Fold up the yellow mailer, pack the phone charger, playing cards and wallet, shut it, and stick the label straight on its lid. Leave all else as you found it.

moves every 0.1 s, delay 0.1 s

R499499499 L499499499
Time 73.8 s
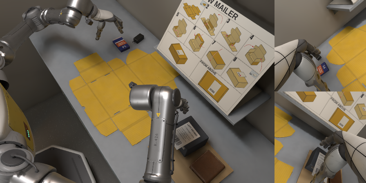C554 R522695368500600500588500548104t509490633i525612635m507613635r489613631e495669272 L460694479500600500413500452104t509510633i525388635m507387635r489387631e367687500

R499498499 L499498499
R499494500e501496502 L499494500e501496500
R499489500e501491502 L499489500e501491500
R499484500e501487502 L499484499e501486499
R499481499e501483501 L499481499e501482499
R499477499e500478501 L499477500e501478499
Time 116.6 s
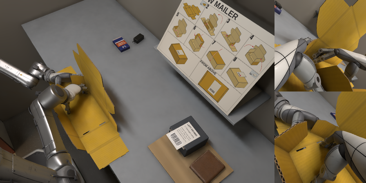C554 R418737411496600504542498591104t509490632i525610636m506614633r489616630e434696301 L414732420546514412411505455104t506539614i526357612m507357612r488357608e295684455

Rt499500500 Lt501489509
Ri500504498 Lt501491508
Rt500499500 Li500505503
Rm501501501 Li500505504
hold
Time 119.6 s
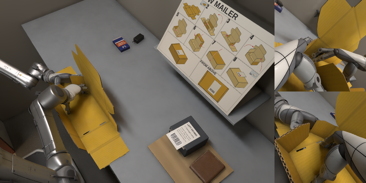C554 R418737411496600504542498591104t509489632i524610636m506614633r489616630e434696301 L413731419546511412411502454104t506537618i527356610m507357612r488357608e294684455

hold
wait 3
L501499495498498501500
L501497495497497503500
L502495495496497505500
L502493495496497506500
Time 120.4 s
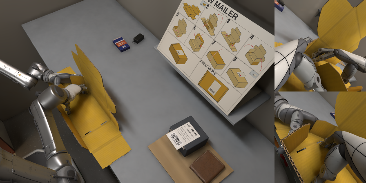C554 R418737411496600504542498591104t509488632i524609636m506614633r489616630e434696301 L414731419547511412412497453104t506534620i528356610m507357612r488357608e293684455

L502494496496498506500
L501495496497499505500
Lm500502501
hold
L501499496r500501501
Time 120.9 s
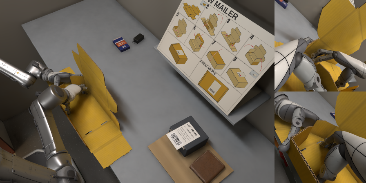C554 R418737411496600504542498591104t509488632i524609636m506614633r489616630e434696301 L414729419547510412413490452104t506534620i527356611m507356611r488356608e292682456

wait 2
L501502496500498500500
L501506496501498498500
L501510496502498497500
L502513497502498497500
L502512498502498498500
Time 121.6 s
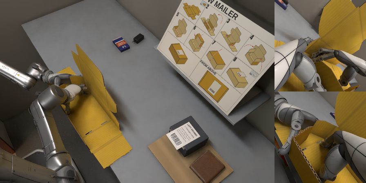C554 R418737410496600504542498591104t509488632i524609636m506614633r489616630e434696301 L414732419549510413413495451104t506534620i528357611m507357612r489357609e293685453

L501510497501499498500
L501509498
L501508498
L501507498497499498500
hold
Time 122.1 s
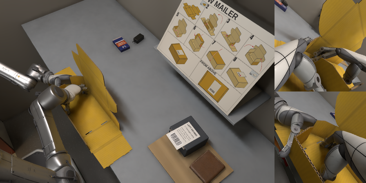C554 R418737410496600504542498591104t509489632i524610636m506615633r489616630e434696301 L414733419550514414414498450104t506534620i528356611m507358612r490357609e293686452

hold
R500503499i501507498
R500499499t500499500i501508497m501501501
R501494499498497502500t500498499i501505498m501501500r500501499
R503489497499493501500t500497498i500503498m501502499r500502499
R507485492501485500500i500503498e530482492
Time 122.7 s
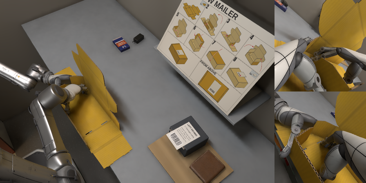C554 R418736410495600502539500592104t509488632i525613635m506616634r489616630e437694301 L414733419550514414414498450104t506535620i528356611m507358612r491358609e292686452

R510484488502479500500t500498499m500501500e541473486
R510486488502478500500
R508490490502482500500
R504494494502490500500
hold
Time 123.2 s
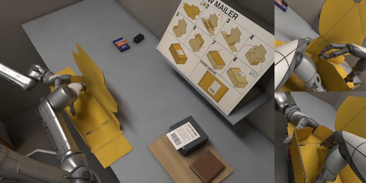C554 R422729405496600504507497600104t508486631i525612635m507617633r489617629e453683295 L414733419550514415414498449104t506535620i528356611m507358612r491358609e292686452

R500500499500499501500
hold
hold
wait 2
R501500500
R501501500
